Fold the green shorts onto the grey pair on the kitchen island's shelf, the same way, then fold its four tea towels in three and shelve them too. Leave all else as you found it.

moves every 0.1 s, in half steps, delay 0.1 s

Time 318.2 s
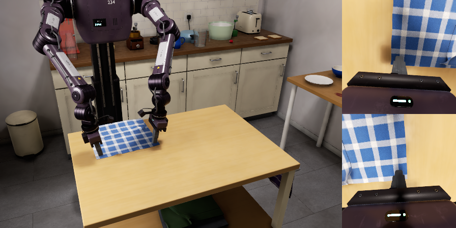C528 R427692519518598506537499407003e374577561 L485692543482598492463500593007e503578610

R499490497 L504492500
R501496498 L503496499
R501500498 L501502498
R500502500
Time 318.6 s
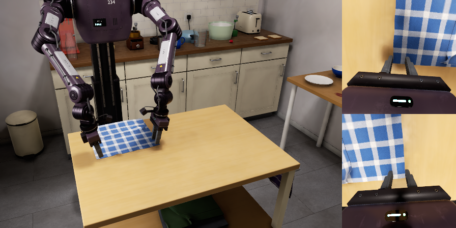C528 R427692517519598507537499407034e374577561 L486692542481598491463501593034e503578610

hold
hold
R498498506 L500498504
hold
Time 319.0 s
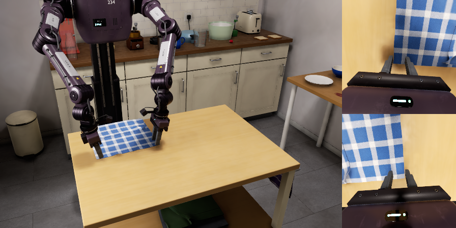C528 R427692518519598507537499407034e375578561 L486692542481598491463501593034e503578610

R498500504
R496504498499500497500 L501504503
R495506496 L504508502
R495502496 L502506501
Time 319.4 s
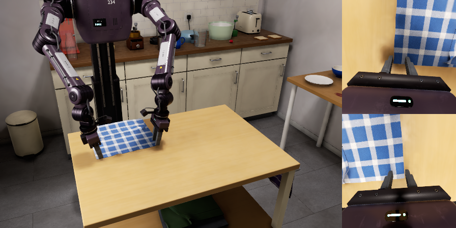C528 R427693516520598506537499407034e375579562 L486693541481598491463501593034e502579610

hold
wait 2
R498498504
R498502504 L500500504
R498504504 L500502504
